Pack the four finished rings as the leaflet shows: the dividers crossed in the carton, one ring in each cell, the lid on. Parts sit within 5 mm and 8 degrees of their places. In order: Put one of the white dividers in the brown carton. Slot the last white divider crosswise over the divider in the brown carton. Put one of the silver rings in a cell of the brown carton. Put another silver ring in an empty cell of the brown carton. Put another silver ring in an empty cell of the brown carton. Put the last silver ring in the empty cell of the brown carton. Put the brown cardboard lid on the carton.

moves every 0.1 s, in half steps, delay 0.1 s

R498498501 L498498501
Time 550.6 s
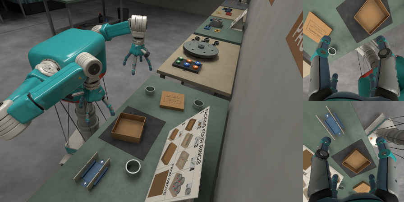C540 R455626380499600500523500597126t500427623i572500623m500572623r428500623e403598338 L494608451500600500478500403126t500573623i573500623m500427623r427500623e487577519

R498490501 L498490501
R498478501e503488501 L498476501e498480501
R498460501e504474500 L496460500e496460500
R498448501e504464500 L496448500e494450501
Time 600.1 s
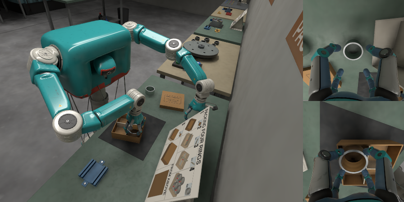C540 R495674396500600500444500583062t500462623i538500623m500538623r462500623e439618351 L579664419500600500533500406081t500547623i547500623m500453623r453500623e543594480

R498512501m502482495
R498506501m502482495
Rm502482495
Rm502482495
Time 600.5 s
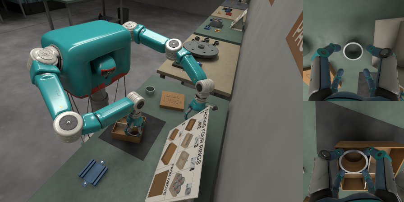C540 R495677396500600500444500583062t500462623i538500623m500538623r462500623e438620352 L579664419500600500533500406081t500547623i547500623m500453623r453500623e543594480

R500496500m502482495
Rm502482495
Rm502482495
Rm502482495 L498502501
Rm502482495 L496522505
Rm502482495 L494540506
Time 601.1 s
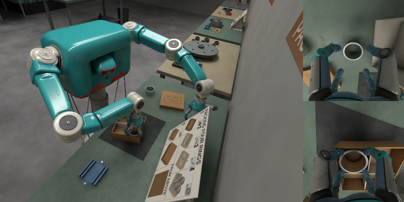C540 R495677396500600500444500583062t500462623i538500623m500538623r462500623e438620352 L579666419500600500533500406081t500547623i547500623m500453623r453500623e543595480

Rm502482495 L496550505
Rm502482495 L496548502
Rm502482495 L496540502502500499500
Rm502482495 L499526503
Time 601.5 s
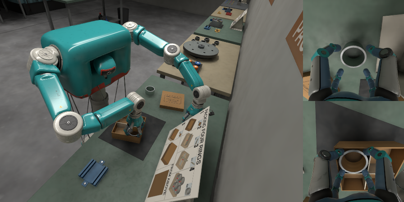C540 R495677396500600500444500583062t500462623i538500623m500538623r462500623e438620352 L578677420500600500533500406081t500547623i547500623m500453623r453500623e540602478

Rm502482495 L498512501
Rm502482495
Rm502482495
Rm502482495 Lt500495500i495500500m500505500r505500500
Rm502482495 Lt500491500i492500500m500508500r508500500
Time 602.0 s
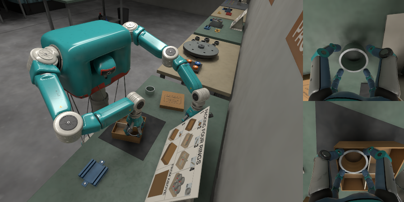C540 R495677396500600500444500583062t500462623i538500623m500538623r462500623e438620352 L578679420500600501533500406079t500546623i546500623m500454623r454500623e539604477

Rm502482495 Lt500492499i488500499m500512499r512500499
Rm502482495 Lt500497500i497500500m500503500r503500500
Rm502482495 Lt500501500m500505500r501500500
Rm502482495 Lt500489498i484500497m500515497r515500497
Rm502482495 Lt500477494i469500490m500530490r531500490
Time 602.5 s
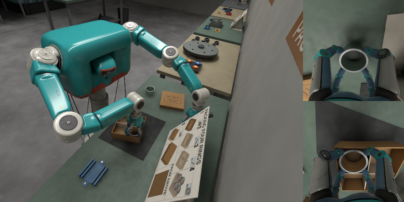C540 R495677396500600500444500583062t500462623i538500623m500538623r462500623e438620352 L578679420500600501533500406066t500541623i540500623m500461623r460500623e539603477

Rm502482495 Lt500470490i460500483m500538483r539500483
Rm502482495 Lt500473491i463500485m500535485r536500485
Rm502482495 Lt500476492i467500487m500532487r532500487
Rm502482495 Lt500479493i470500489m500529489r529500489
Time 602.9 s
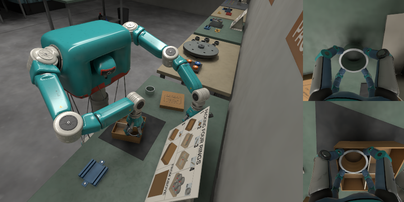C540 R495677396500600500444500583062t500462623i538500623m500538623r462500623e438620352 L578679420500600500533500406062t500538623i538500623m500463623r463500623e539604477

Rm502482495 Lt500481494i473500491m500526491r527500491
Rm502482495 Lt500482495i474500492m500525492r525500492
R499498503t500509498i487500497m502487497r512500497 Lt500483496i476500493m500523493r524500493
Rt500503499i496500499m501496499r504500499
R498494501t500499500i501500500m500501500r499500500 L498490501t500484496r523501493
R498480501t500499500i501500500m500501500r498500500 L498466501m500522493r523501493
R498468501r499500500 L498446501
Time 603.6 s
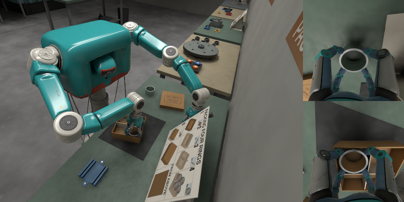C540 R495676396500600500444500583065t500461623i539500623m500539623r461500623e438619351 L578677420500600501533501406062t500539623i538500623m500463623r463500623e540602478

R496476502 L499456503
L498480501i477501493r523501493e504500507
Rt500498500i502500500m500501500r498500500 L498490501e504512507
R498470501t500497500m500502500 L487468505500504500500
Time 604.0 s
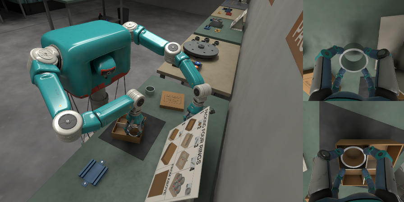C540 R495674396500600500444500583065t500461623i539500623m500539623r460500623e439618351 L578672420500600500533500406062t500539623i538500623m500463623r463500623e542600480

R496428500i502500500r498500500 L469432514500508500500
R485406490500508500500m500502500 L444428523498518501500
R473408476500518500500 L420454532498530501500i477501493r522501493
R459432454500528500500 L406480537500536500500i477501493r522501493
